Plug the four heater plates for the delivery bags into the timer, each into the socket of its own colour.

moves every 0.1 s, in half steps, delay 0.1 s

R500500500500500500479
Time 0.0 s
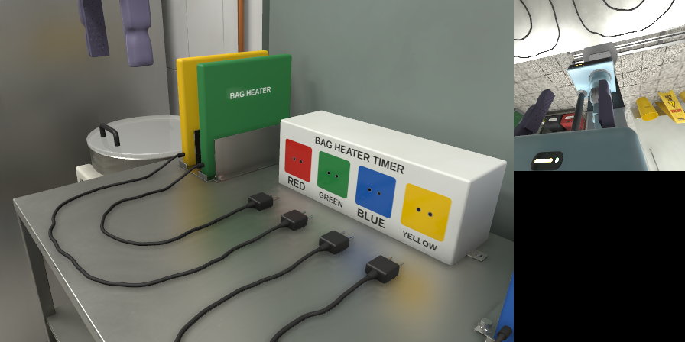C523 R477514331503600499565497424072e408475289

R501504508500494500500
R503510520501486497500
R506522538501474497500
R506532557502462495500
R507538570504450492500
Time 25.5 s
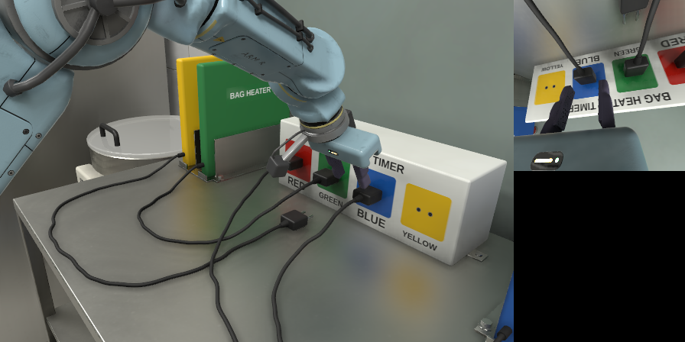C523 R532568404537588531436500577034e467499329

R413520479
R434536488
R459546498
R485542506
R500528504
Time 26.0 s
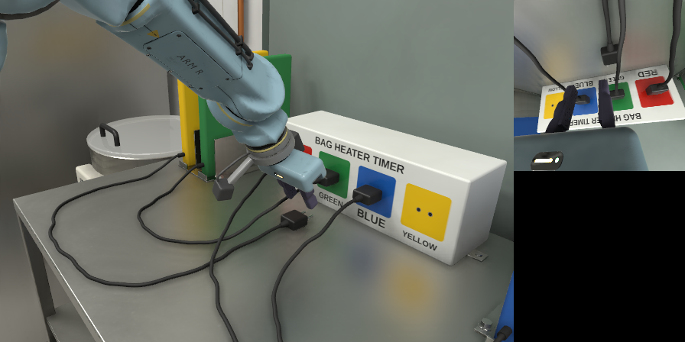C523 R514576400537588531436500577034e456491326

R503514503
hold
hold
hold
R505508502
R508516505500500500517
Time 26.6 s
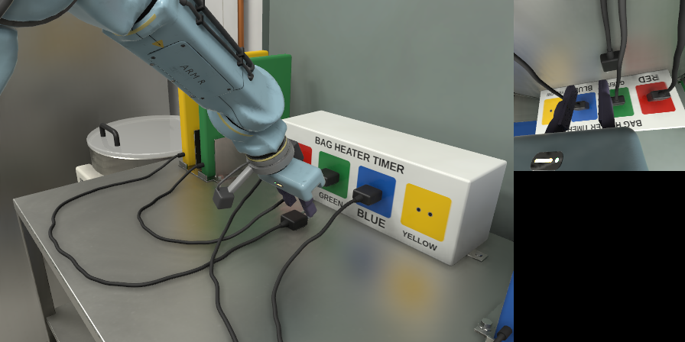C523 R514579401536588531436500577034e457492328

R511526513
R510532520
R498524529
R483512534
R473504536
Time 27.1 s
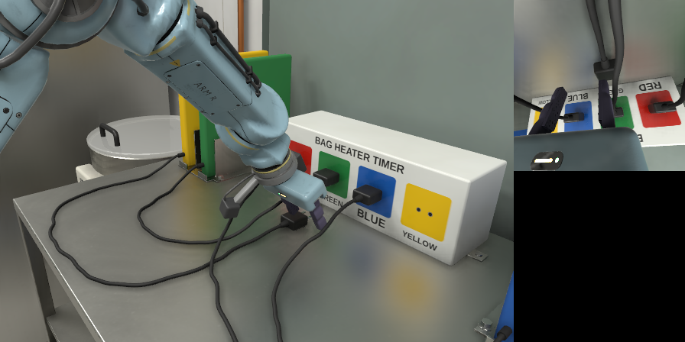C523 R516585406536588531436500577051e460496333

R475508535
R489516528
R504524518
R510524509
R506518504500500500460
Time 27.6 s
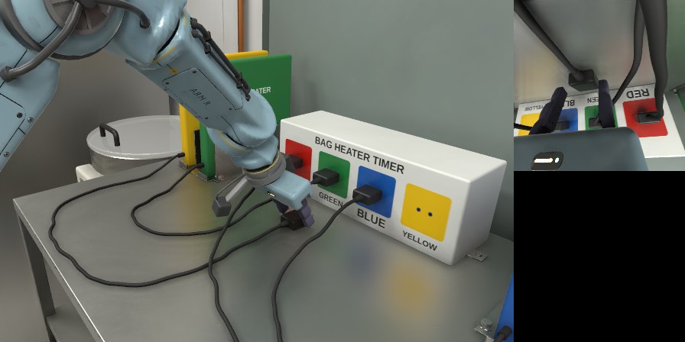C523 R513590413536588531436500577051e458499340

R504510500499502498460
R506504498499500498460
R504500499500500500463
R502500499
hold
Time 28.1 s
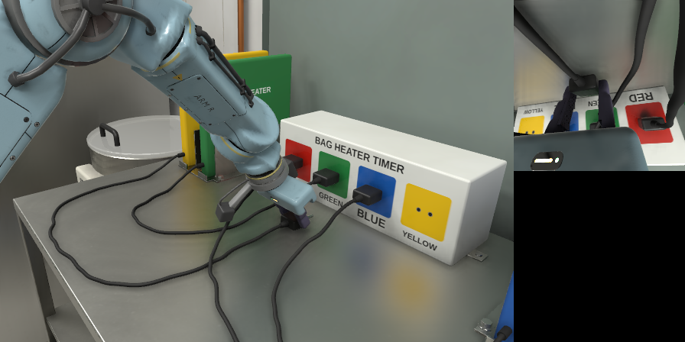C523 R514591413537588531436500577034e459501342

hold
R504494492
R506484483
R512468470
R517452464
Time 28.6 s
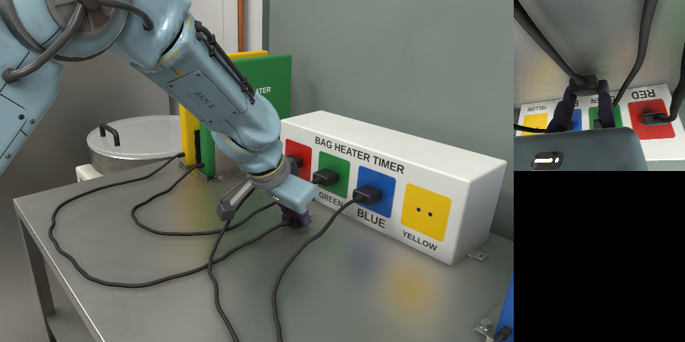C523 R515589411537588531436500577034e459500340

R513436472
R510424481
R523430476
R544444464
R563470451e533502456
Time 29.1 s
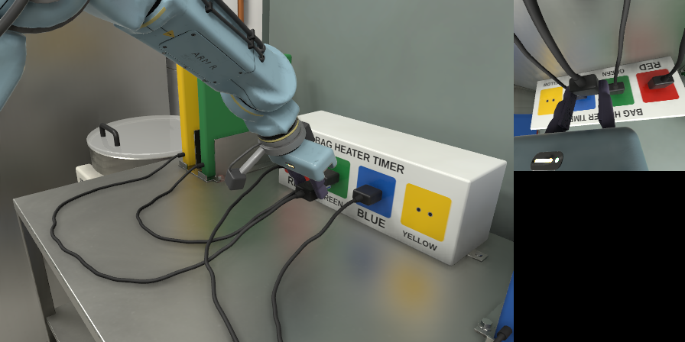C523 R520571403537588530436500577034e458493329

R573490443e542510459
R578502439501500502500
R576502440
R572504446
R563512457
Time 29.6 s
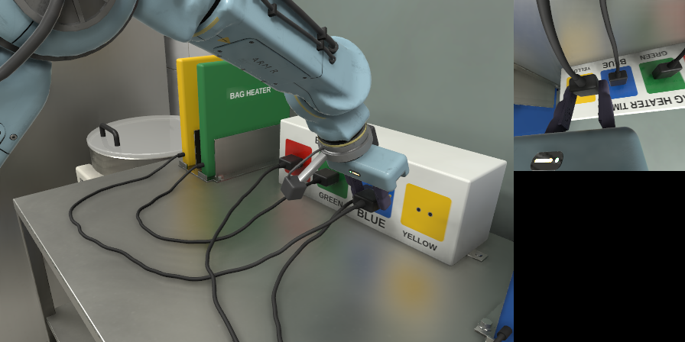C523 R540569387536588531436500577034e468496318

R548528480
R533538503
R523530515
R516514515
R510504509
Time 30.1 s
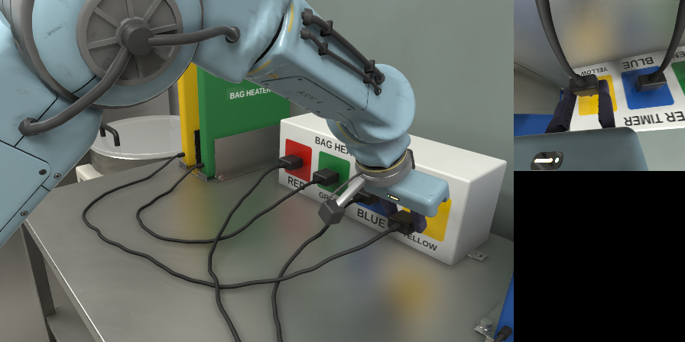C523 R551576385536588531436499577034e477502318

hold
hold
hold
R503498501
R506496504
R508498505
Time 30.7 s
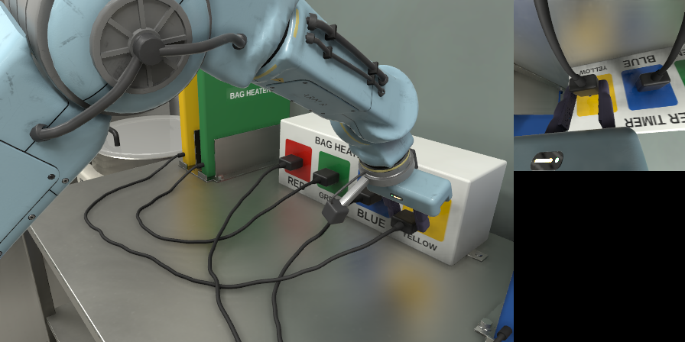C523 R552576386536588531436499577034e478504319

R509500507
R512500508
R512500510
R515500512
R516498513
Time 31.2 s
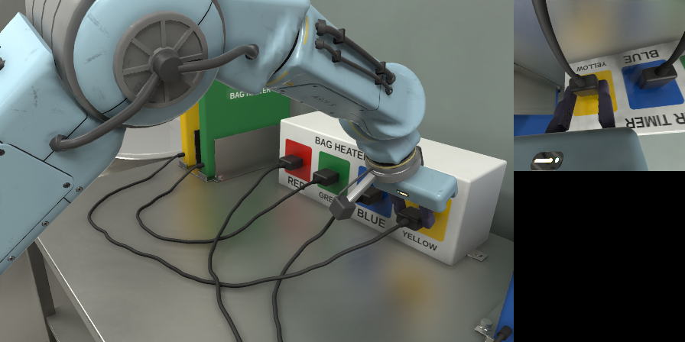C523 R555576389536588531436499577034e480506321

R518500515
R516500515
R519500516
R519500516
R516498515
